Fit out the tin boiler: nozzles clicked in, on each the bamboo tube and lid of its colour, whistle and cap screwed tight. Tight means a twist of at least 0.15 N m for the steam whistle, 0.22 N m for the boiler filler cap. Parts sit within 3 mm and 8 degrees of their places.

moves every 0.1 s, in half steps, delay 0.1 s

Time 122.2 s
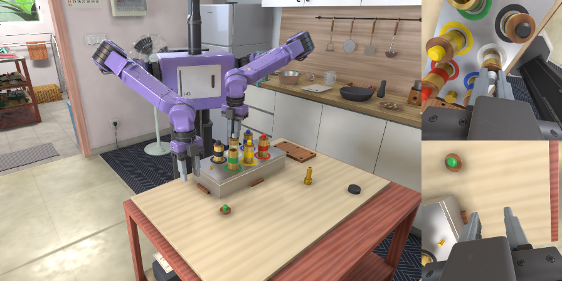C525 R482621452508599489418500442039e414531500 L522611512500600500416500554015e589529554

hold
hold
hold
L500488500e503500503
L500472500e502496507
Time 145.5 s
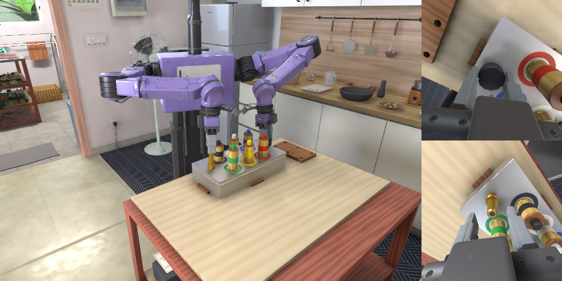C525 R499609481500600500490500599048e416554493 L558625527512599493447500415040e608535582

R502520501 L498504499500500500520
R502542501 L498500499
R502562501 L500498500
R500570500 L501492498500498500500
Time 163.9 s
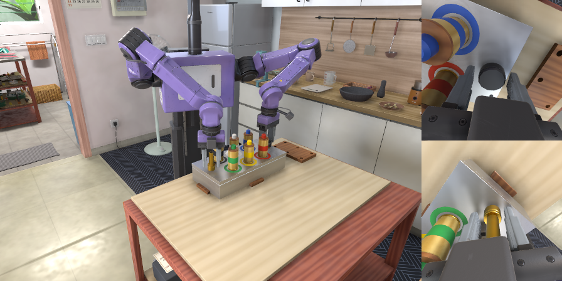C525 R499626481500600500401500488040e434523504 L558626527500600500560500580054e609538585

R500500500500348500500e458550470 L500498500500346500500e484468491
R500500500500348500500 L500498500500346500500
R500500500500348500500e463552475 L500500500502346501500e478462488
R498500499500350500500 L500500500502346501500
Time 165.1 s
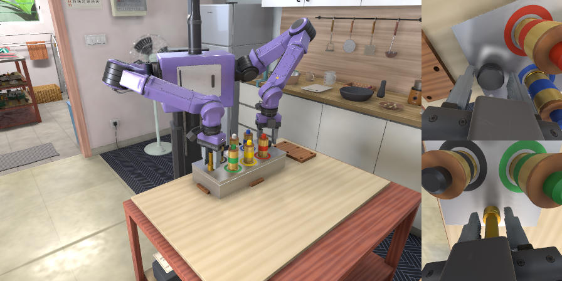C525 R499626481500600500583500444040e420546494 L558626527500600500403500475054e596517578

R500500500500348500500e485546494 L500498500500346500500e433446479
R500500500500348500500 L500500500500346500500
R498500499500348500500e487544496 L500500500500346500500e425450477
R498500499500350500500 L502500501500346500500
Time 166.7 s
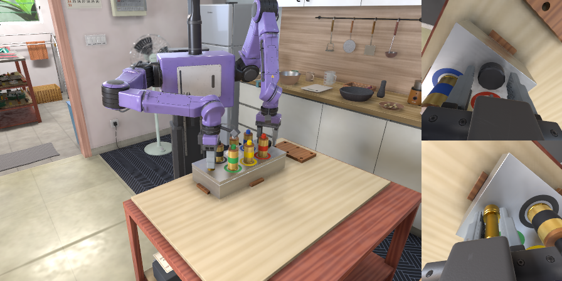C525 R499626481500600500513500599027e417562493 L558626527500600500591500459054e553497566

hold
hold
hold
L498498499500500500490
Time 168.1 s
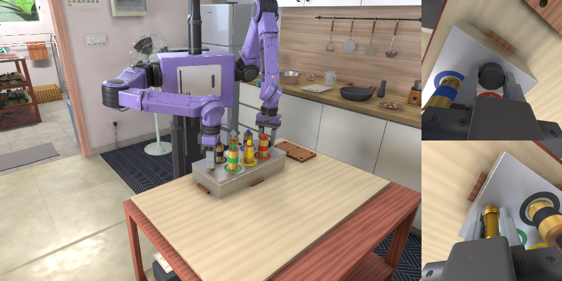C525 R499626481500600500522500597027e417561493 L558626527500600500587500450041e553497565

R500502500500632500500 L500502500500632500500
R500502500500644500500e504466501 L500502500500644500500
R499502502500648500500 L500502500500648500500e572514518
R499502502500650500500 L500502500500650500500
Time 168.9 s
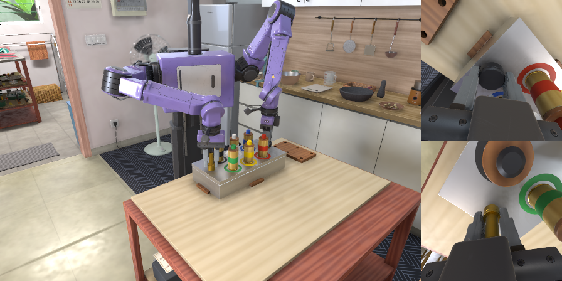C525 R499626481500600500599500487027e419551493 L558626527500600500458500409041e571500570

R501500502500650500500e514458508 L499500498500650500500
R501500502501650498500 L499500498500650500500
R502500501500650500500e518456511 L499500498499650502500e582556525
R502500501500650500500 L499500498500650500500
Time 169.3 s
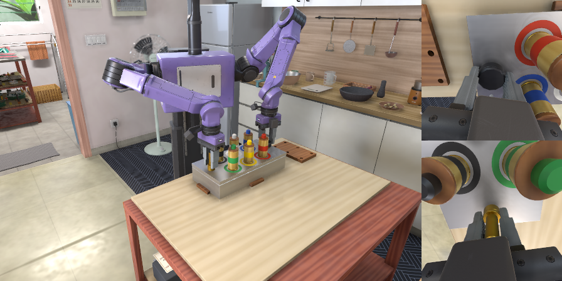C525 R499626481500600500559500420027e421544495 L558626527500600500406500467041e584507574

R504500501498650499500e523454515 L499500498500650500500e572562524
R504500501498650499500 L499500498500650500500
R504500501498650499500 L499500498500650500500
R502500499498650499500e532450521 L499500498500650500500e550558520
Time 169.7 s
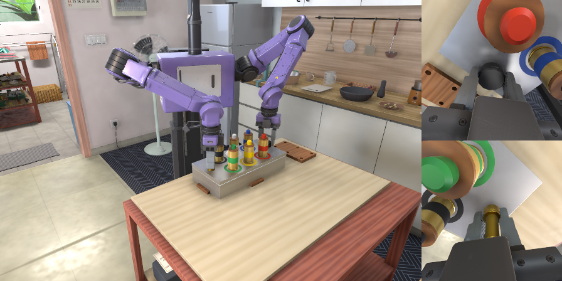C525 R499626481500600500484500401027e424537497 L558626527500600500410500545041e595515578

R502500499498650499500 L499500498500650500500
R502500499498650499500e535454524 L498500499500650500500
R502500499498650499500 L498500499500650500500
R502500499498650499500 L498500499500650500500
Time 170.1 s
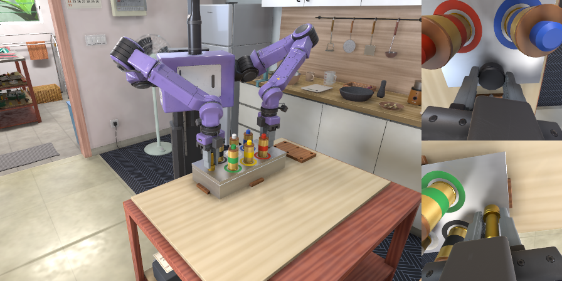C525 R499626481500600501418500443027e429529500 L558626527500600500470500595041e602524580

R502500499498650499500e546454536 L498498499500650500500
R502500499498650499500 L498498499500650500500
R501500498500650500500 L498498499500650500500
R501500498499650502500e553462542 L498498499500650500500
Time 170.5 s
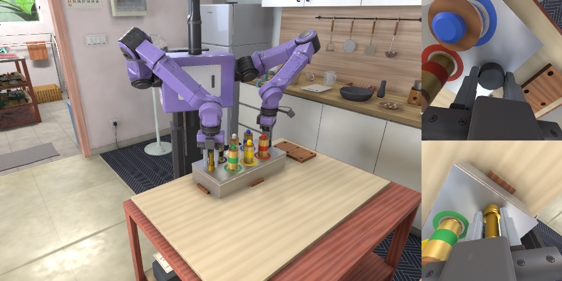C525 R499626481500600500402500519027e435522505 L558627527500600500547500588041e606530582

R501500498499650502500 L498498499500652500500
R501500498499648502500 L498498499500652500500e516538509
R501500498499648502500 L498498499500650500500
R499500498499644502500e552478543 L498498499500650500500
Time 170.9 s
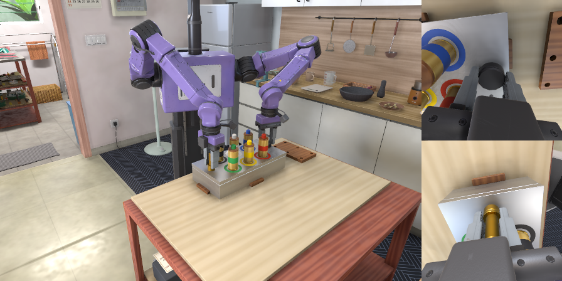C525 R499626481500600500445500584027e444516512 L558627527500600500596500527041e608536584

R498500499500622500500 L498498499500650500500e512534508
R498500499500592500500 L500498500500646500500e512536510
R500500500500558500500 L500498500500622500500
L500500500500592500500
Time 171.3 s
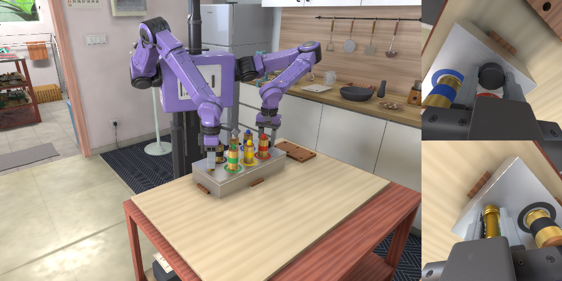C525 R499626481500600500503500600027e450513517 L558627527500600500588500452041e611541585

L498500501500562500500
hold
L496500501500524500500
hold
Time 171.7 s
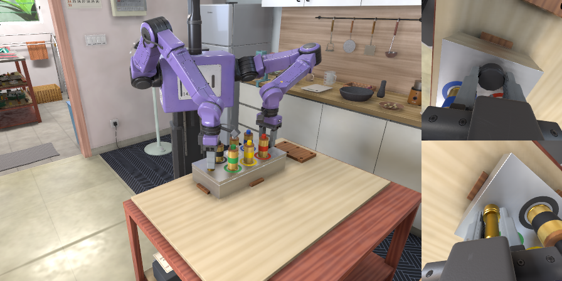C525 R499626481500600500510500599027e452513518 L558627527500600500572500430040e611543586

hold
hold
R498500499500506500522 L495500503500510500520
hold
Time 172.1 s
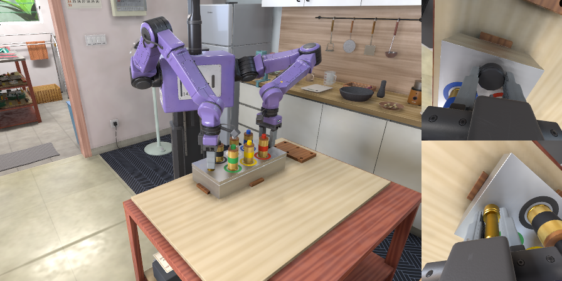C525 R499626481500600500510500599027e452513518 L558627527500600500570500428042e611543586

L498500501
hold
R500498500 L500498500
R500486500 L500484500
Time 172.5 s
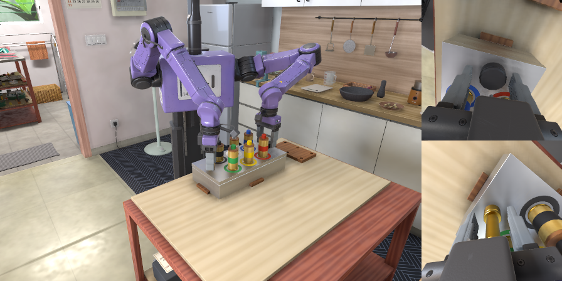C525 R499626481500600500513500599049e452513519 L558627527500600500567500426060e611543585

R495468503 L506464502
R473446515e474458532 L526436509500498500500
R445430528500498500500e459438551 L555416519
R413432545 L583410531500494500500
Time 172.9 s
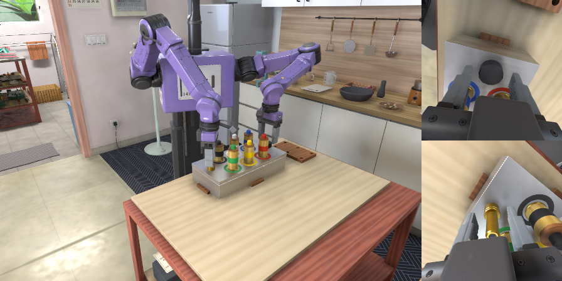C525 R497622482500600500513500599049e450511520 L560621528500600500567500426060e612543588

R389444557500498500540 L600420538500494500534
R377468564500498500540 L588450535502494501500
R377488562502496501540 L568482525
R401508550 L540500513502496499500
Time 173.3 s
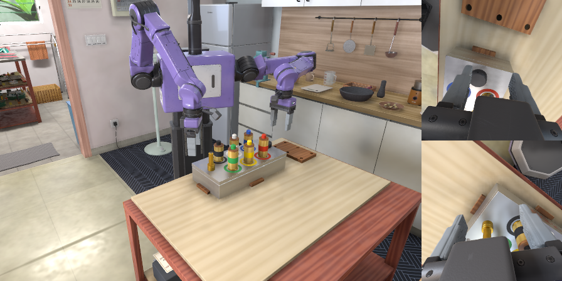C525 R481613490500600499512501599094e440499530 L573609533499600499569500428060e614553606

R433522533
R464522519 L510502503
hold
hold
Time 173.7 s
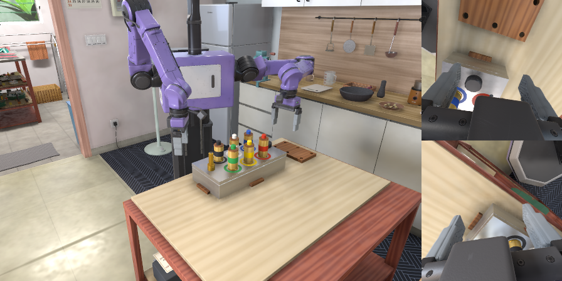C525 R471616495500600500511500599094e433496534 L577610534500600500570500429094e614559610

hold
hold
hold
hold
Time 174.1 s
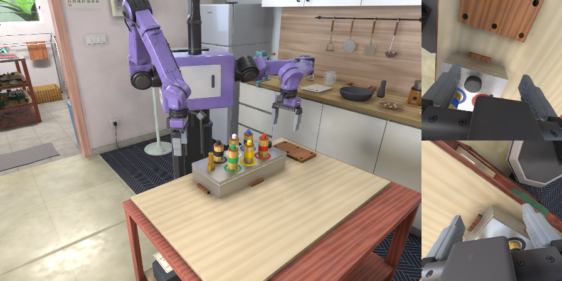C525 R470616495500600500511500599094e433496534 L577610534500600500570500429094e614559610

hold
hold
hold
hold
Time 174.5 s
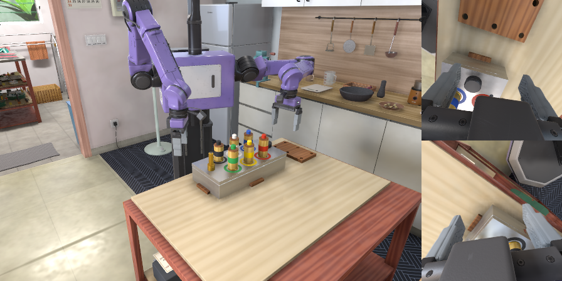C525 R470616495500600500511500599094e433496534 L577610534500600500570500429094e614559610

done
